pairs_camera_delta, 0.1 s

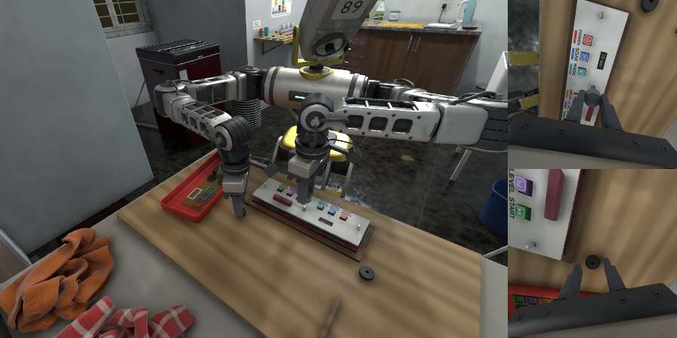R -36 94 640, 3 80 60, -10 60 -80, 39. L 124 61 593, 3 80 60, -60 49 -63, 27. Base. Camera 508, -3 -80 -60

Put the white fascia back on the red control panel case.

R: position x=+0 y=+0 z=+0 | L: position x=+1 y=+17 z=+11 grip=-21 | base forward=+0 left=+0 turn_left=+0.0
